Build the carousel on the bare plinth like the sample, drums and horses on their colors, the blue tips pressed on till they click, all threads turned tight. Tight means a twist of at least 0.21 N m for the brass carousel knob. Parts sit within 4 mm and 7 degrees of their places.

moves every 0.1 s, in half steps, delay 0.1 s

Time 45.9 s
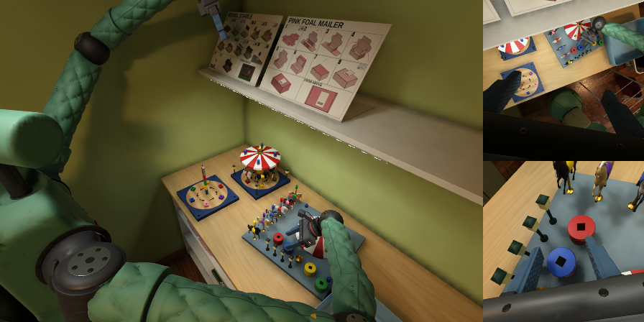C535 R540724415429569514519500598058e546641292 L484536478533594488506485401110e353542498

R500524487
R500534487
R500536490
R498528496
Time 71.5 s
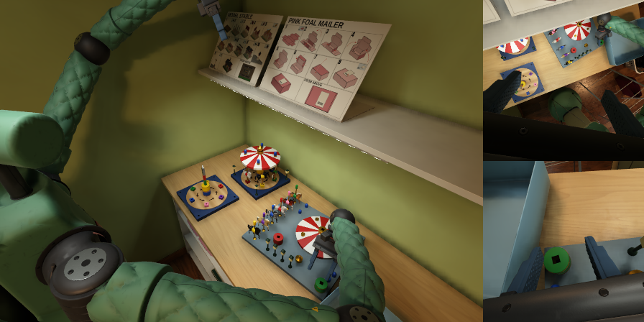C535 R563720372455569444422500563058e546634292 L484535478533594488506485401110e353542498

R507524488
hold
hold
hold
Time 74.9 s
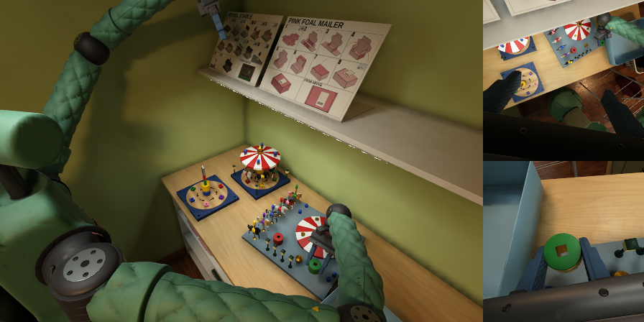C535 R555711380453570446424500566043e547632295 L483535478533594488506485401110e352541498

R422474579500506500500
R421472580500506500500
R421472580500506500500
R424474577500508500500e504504575
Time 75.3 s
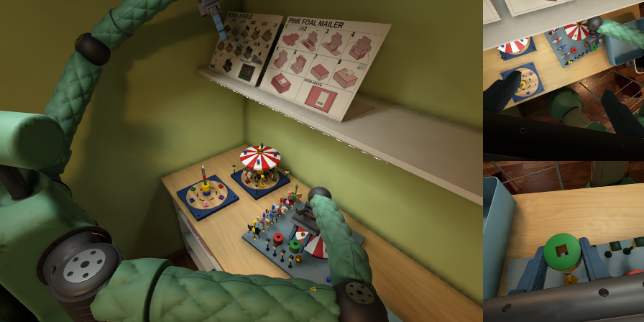C535 R538706398451569447427501569043e548632307 L484536478533594488506485401110e353542498

R422472579502508501500e503500574
R423474582502506501500e501502582
R423476582500506500500e499508586
R423472582500506500500e497504582
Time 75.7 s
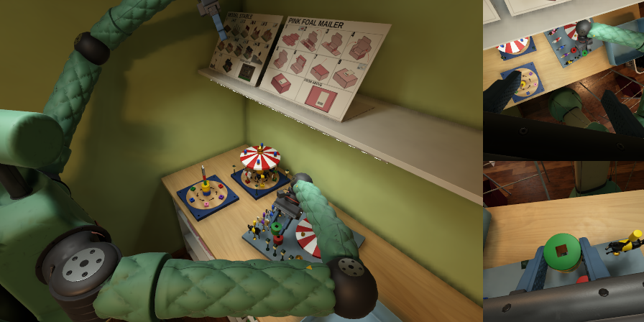C535 R522701415448569450431500572043e549631322 L484535478533594488506485401110e353541498

R424474577500506500500e494500585
R424474577500506500500e491502585
R421472580502506501500e489504585
R422474579502506501500e486506586
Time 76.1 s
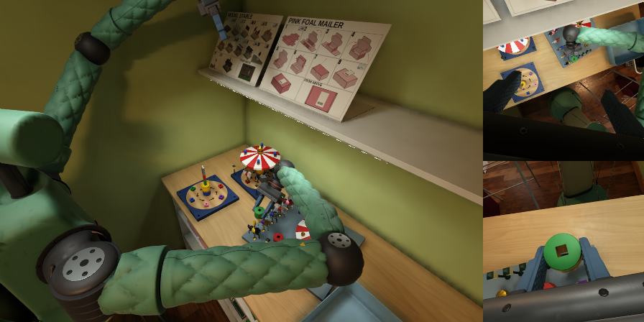C535 R505696433446569452434501575043e547630338 L484535478533594488506485401110e353541498

R422472579500506500500e482506590
R420474582500508500500e478506595
R420476582500508500500e476500591
R422474579501506498500
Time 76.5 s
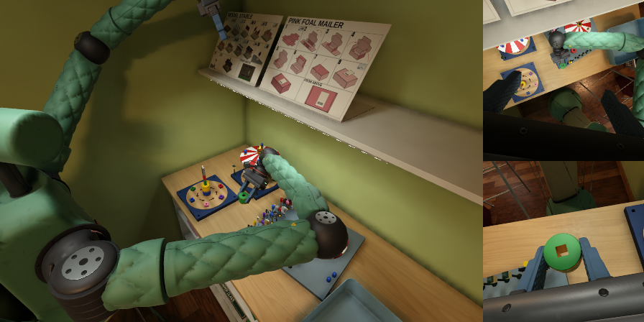C535 R489691451444569455437500578043e543629355 L484536478533594488506485401110e353542498

R425472578501506498500
R422470579502506501500e465500592
R421474578500506500500e460502596
R421474580500506500500e457502593
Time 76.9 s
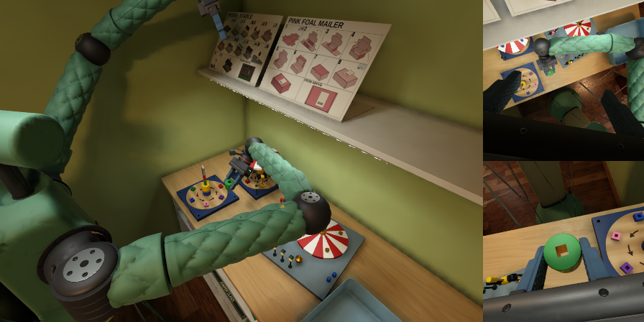C535 R475686466442569457440500580043e539628368 L484535478533594488506485401110e353542497

R421476580500506500500e454504591
R425474578503506500500e453502585
R425472578503508500500e448500589
R424474577500508500500e442504589
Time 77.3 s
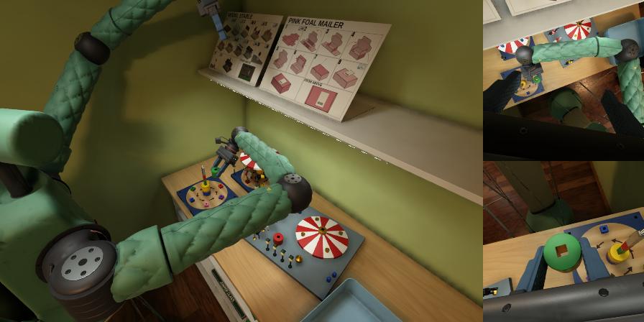C535 R456680486441570460444500583043e527626390 L483536479533594488506485401110e353542497

R425474576500506500500e439504587
R430482569500506500500e439506580
R451502548
R477518523
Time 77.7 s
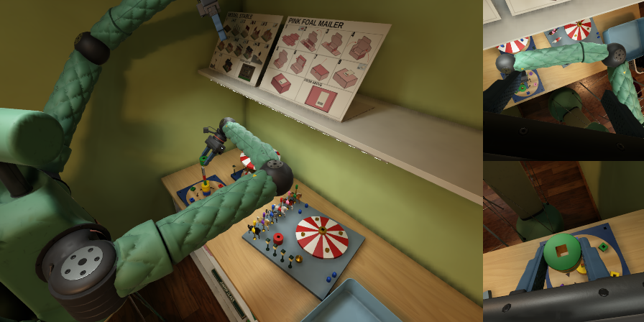C535 R442677500439569462448501585043e519625402 L483536479533594488506485401110e353541498

R495518503
hold
hold
hold
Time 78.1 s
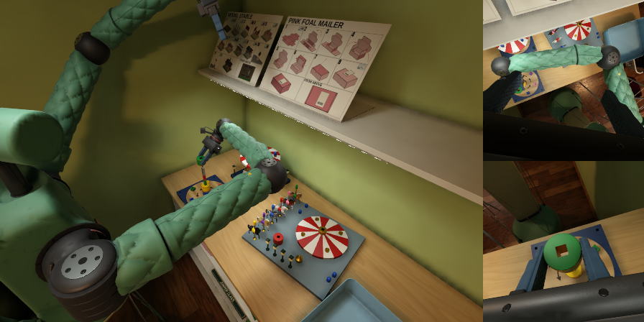C535 R439680504439569462448501586043e516627405 L483536479533594488506485401110e353541498

hold
hold
R501498496
R502498494
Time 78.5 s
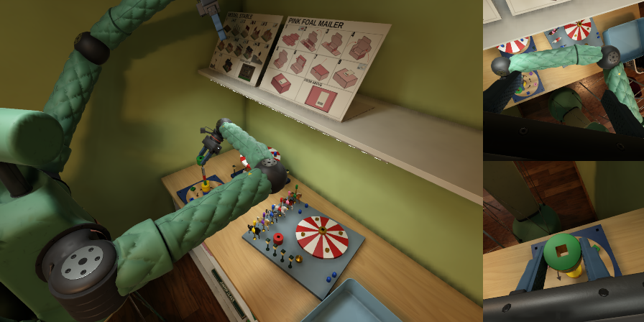C535 R439680504439569462448501586043e516627406 L483535479533594488506485401110e353541498

hold
R501496496
hold
hold
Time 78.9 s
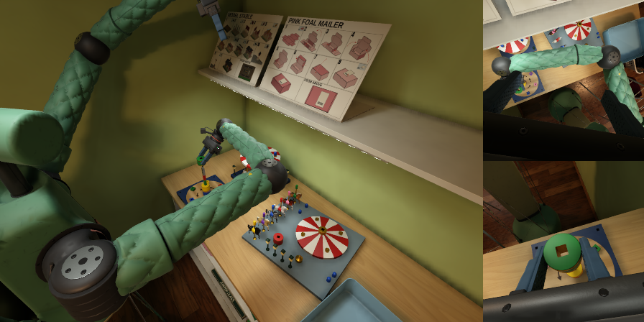C535 R440680503439569462448501586043e516627405 L483536479533594488506485401110e353541498

R499502494
R499508494
R499518494
R501524496
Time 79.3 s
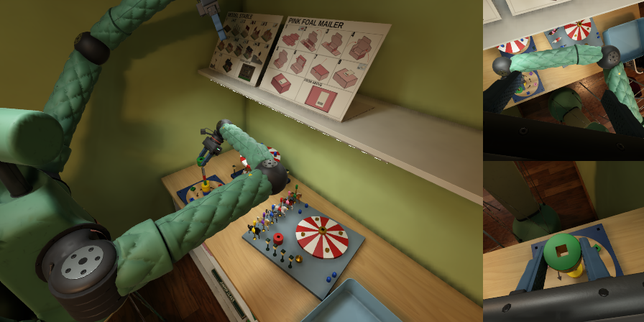C535 R439682503439570462448501586043e516628405 L483535479533594488506485401110e353541498

R501524496
R500520497
R498518496
R498522496
